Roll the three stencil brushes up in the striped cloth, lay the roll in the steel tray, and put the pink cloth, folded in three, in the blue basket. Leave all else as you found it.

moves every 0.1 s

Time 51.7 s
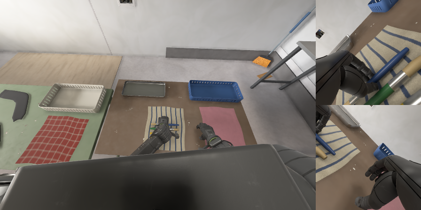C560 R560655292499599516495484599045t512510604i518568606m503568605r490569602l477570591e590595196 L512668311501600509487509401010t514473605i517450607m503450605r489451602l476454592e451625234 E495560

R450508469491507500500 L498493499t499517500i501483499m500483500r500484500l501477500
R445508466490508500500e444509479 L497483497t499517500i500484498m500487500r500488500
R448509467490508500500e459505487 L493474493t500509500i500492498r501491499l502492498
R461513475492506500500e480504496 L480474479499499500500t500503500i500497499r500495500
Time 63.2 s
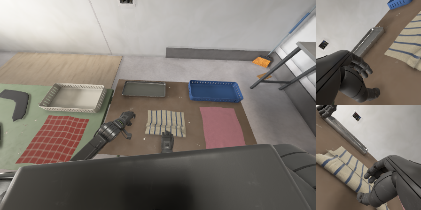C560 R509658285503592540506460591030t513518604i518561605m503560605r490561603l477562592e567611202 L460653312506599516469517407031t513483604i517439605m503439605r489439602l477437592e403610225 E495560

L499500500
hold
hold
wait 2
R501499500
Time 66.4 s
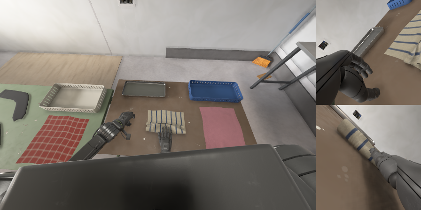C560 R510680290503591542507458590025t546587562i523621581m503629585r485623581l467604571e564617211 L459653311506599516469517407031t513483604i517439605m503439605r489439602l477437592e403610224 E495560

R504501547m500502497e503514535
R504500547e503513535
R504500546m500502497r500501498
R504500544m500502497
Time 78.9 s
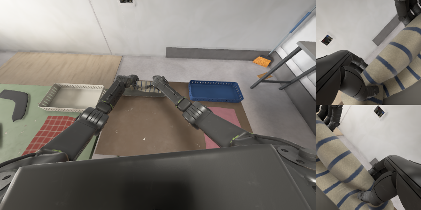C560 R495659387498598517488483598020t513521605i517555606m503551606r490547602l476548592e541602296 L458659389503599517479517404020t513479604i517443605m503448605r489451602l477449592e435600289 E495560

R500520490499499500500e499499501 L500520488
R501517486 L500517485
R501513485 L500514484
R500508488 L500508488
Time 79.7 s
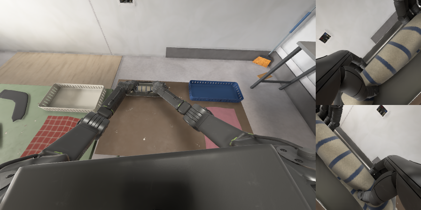C560 R495666382498599516487484598020t513521605i517555606m503551606r490547602l476548592e542604294 L458667384503599516479516404020t513479604i517443605m503448605r489451602l477449592e435604285 E495560

hold
Rt499500500i500503500m500502500r500505501l500505501 Lt500503501i500497501m500496501r500496501l500496501
Rt500492500i500510500m500512500r500512501l498514502 Lt500509500i500491501m500487501r500489501l498486502
Rt500487500i500515500m501515500r500520500l500520501 Lt500513500i500487500m500483500r500480501l498482501
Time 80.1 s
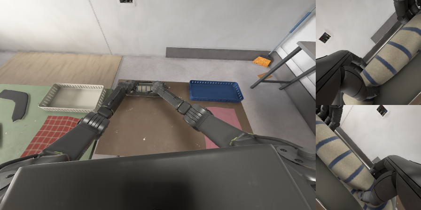C560 R495667382498599516487484598025t513520605i518559606m503555606r490552603l476554593e542604294 L458667384503599515479516404028t513482605i518439606m503444606r489446603l476444593e435604285 E495560

Rt500487500i500513500m501514499l500515500 Lt500511500i500489500m500486500r501485500l501485499
Rm500510499l501511498 Lm500491500r500490499l501490498
Rr500507499l501507498 Lm500496500r500495499l502495499
Rt500499500
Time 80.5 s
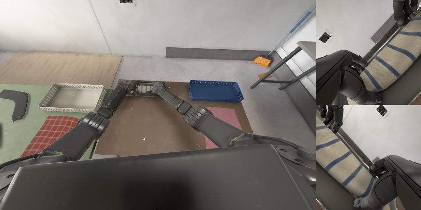C560 R495667382498599516487484598051t512507605i518572606m503571605r489568603l476572592e542604294 L458667384503599515479516404051t513493605i518429606m503429606r489430602l476427592e435604285 E495560

R501498499m500501500 L501497498r500498500
R501487498 L501486498
R502474496r500501500 L502473495
R510465484499500500500 L508465481499497500500
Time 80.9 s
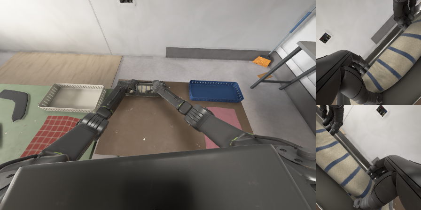C560 R495663382498599516487484598052t512507605i518572606m503571605r489572602l477574591e545605293 L459663383503599515479516403052t513493605i518428606m503428606r489428602l477427592e433605284 E495560

R521466469498499500500 L515466463499495500500
R533477453497499499500 L522478445498492500500e489526459
R539491444496498499500 L527490435497490500500
R542501440496499499500 L530500431496489500500
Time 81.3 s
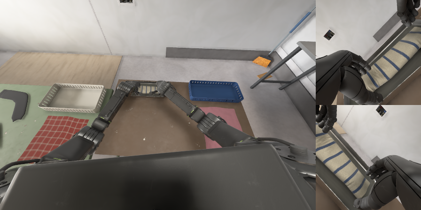C560 R504654369498599514486486598052t512507605i518572606m503571605r489572602l477574591e561612285 L465654368502599514487514402052t513493605i518428606m503428606r489428602l477427592e429613270 E495560

R543505440495498499500e555510460 L531505431495489500500
R543506439495499499500e555504460 L531506431495489499500
R543506439495498499500 L530506430495489500500
R543506439495499499500 L530506429495489500500
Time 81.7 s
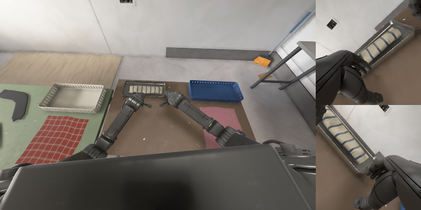C560 R518656348499600509484491598052t512507605i518572606m503571605r489572602l477574591e580614271 L475656344501600509500509400052t513493605i518428606m503428606r489428602l477427592e433621253 E495560

R543506439495499499500 L531505429495490500500
R542506440495499499500 L530505431495490500500e521508454
R539506443495498499500 L529505434496490500500e520504456
R533505452 L524505444496491500500
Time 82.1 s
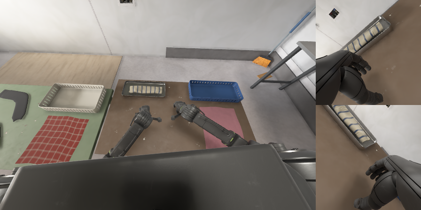C560 R533658328499600504483496598052t512507605i518572606m503571605r489572602l477574591e596609256 L485658321500600504513504401052t513493605i518428606m503428606r489428602l477427592e440625237 E495560

R525504463497499500500 L519504457497494500500
R515503478 L511503474498496500500
R507501490
R502500497499500499500
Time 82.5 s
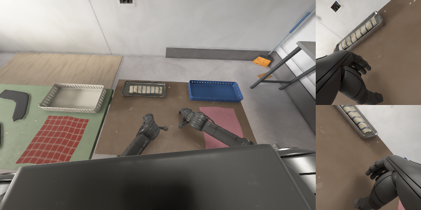C560 R539659319499600502482498598052t512507605i518572606m503571605r489572602l477574591e604604250 L490659310500600502519502402052t513493605i518428606m503428606r489428602l477427592e444625230 E495560

R499500499
hold
hold
B501495498
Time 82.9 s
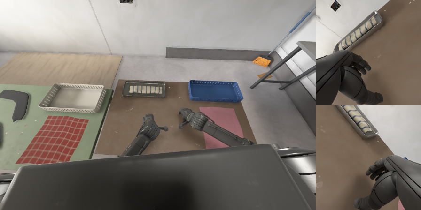C560 R540659318500600501482499598052t512507605i518572606m503571605r489572602l477574591e604604249 L490659309500600501519501402052t513493605i518428606m503428606r489428602l477427592e444625229 E495560

B503486493
L501499499 B505475488
B507464483
B508455478
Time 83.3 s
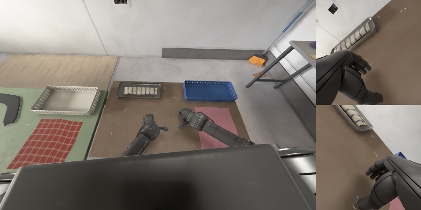C560 R540659319500600501482499598052t512507605i518572606m503571605r489572602l477574591e606604250 L491659309500600501519501402052t513493605i518428606m503428606r489428602l477427592e446625230 E495560

B509448475
B510443473
B511440471
R500499499 B511439470
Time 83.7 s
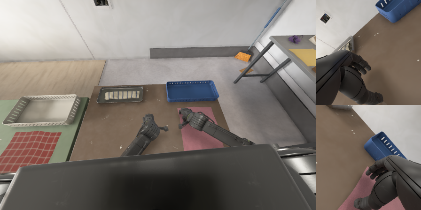C560 R540659318500600501482499598052t512507605i518572606m503571605r489572602l477574591e604604250 L490659309500600501519501402052t513493605i518428606m503428606r489428602l477427592e444625229 E495560

B511439470
B510442472
B509448475
B508455478
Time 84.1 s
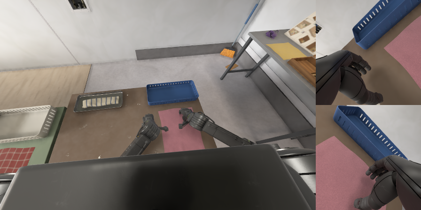C560 R539659318500600501482499598052t512507605i518572606m503571605r489572602l477574591e603604249 L489659309499600501519501402052t513493605i518428606m503428606r489428602l477427592e443625228 E495560

B507463482
B505473487
B503484492
hold
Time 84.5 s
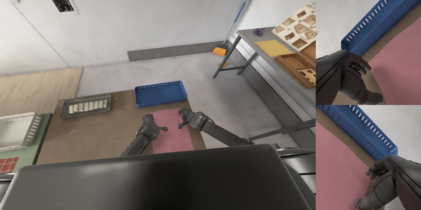C560 R539659318500600501482499598052t512507605i518572606m503571605r489572602l477574591e602605249 L489659309499600501519501402052t513493605i518428606m503428606r489428602l477427592e442625228 E495560

hold
hold
hold
L502500500
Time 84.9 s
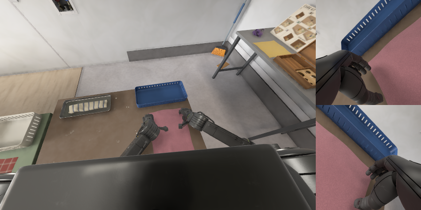C560 R540659319500600501482499598052t512507605i518572606m503571605r489572602l477574591e604604250 L490659309500600501519501402052t513493605i518428606m503428606r489428602l477427592e445625229 E495560

hold
hold
hold
R503511497 L503511498500501500500
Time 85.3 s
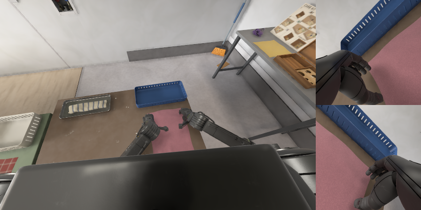C560 R540659318500600501482499598052t512507605i518572606m503571605r489572602l477574591e604604250 L490659309500600501519501402052t513493605i518428606m503428606r489428602l477427592e444625229 E495560

R507522496500501500500 L508523498
R508530496 L509530498500501499500
R505528498 L506528498
R502519498 L502519498
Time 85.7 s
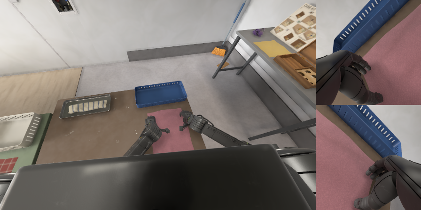C560 R542668318500600501482499598052t512507605i518572606m503571605r489572602l477574591e602606247 L492668309500600501518501402052t513493605i518428606m503428606r489428602l477427592e445625229 E495560

hold
hold
hold
hold
Rt501505500i500497499m500495500r500495500l500494500 Lt500496500i500504500m500505500r500505500l500503500
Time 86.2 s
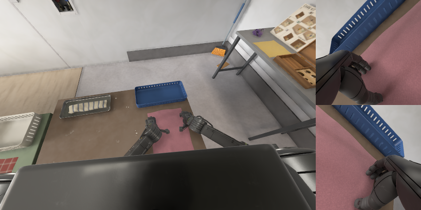C560 R542669318500600501482499598052t512507604i517572606m503572605r489572602l477574591e602606247 L493669309501600501518501402052t512493605i518429606m503428605r489428602l477427592e445625229 E495560

Ri500497500
Ri500496500m500495500r500495500l500495500 Lm500505500r500505500l500503499
Rt501505500i500495500m500495500r500495500l500494500 Li500505500m500505500r500505500l499503499
Rm500495500r500495500l500494500 Lt500496500m500505500r500505500l499504500
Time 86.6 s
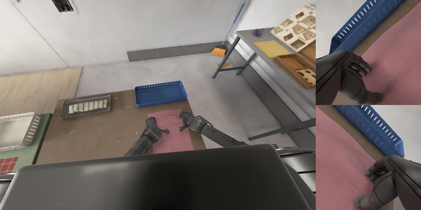C560 R542669318500600501482499598045t512509604i517567605m503566605r489565602l477565592e602606248 L493669309501600501518501402045t512492605i518434606m503434605r489435602l477432591e445625230 E495560

Rt501505500i500495500m500495500r500495500l500494500 Li500505500m500505500r500505500l500506500
Ri500495500m500496500r500495500l500494500 Lt500495500i500506500m500505500r500505500l500506500
Rt501506500i500495500m500496500r500495500l500495500 Li500506500m500505500r500505500l500505500
Ri500495500m500496500r500495500l500495500 Li500507500m500505500r500505500l500505500
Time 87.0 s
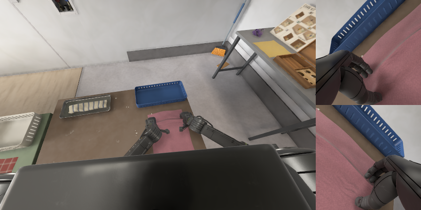C560 R542669318500600501482499598038t512511604i517562605m503561605r489559602l476558592e602606248 L493669309501600501518501402038t512491605i517440606m503440605r489441602l477439592e445625230 E495560

Rt500506500i500495500m500496500r500495500l501495500 Lt500494500i500507500m500505500r500505500l500505500
Rt500506500i500495500m500496500r500495500l501495500 Li500507499m500505500r500505500l500505500
Rt500506500i500495500m500496500r500495500l500495500 Lt501494500i500508499m500505500r500505500l500505500
Rt500506500i500495500m500496500r500495500l500495500 Lt501493500i500507500m500505500r500505500l500505500
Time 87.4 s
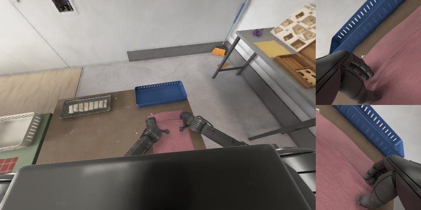C560 R542669318500600501482499598030t512514605i517557605m503556605r489553602l477551592e602606248 L493669309501600501518501402029t512488605i518448605m503446605r489448602l477445592e445625230 E495560

Rt501507500i500495500m500496500r500495500l500495500 Li500505500m500505500r500505500l500505500
Ri500495500m500496501r500495500l500495500 Lt500492500i500506500m500505500r500505500l500505500
Rt501507500i500494500m500496501r500495500l500495500 Lt500492499i500507499m500505500r500505500l500505500
Rt500507500i500494500m500495500r500495500l500495500 Lt500491499m500505500r500506500l500505500
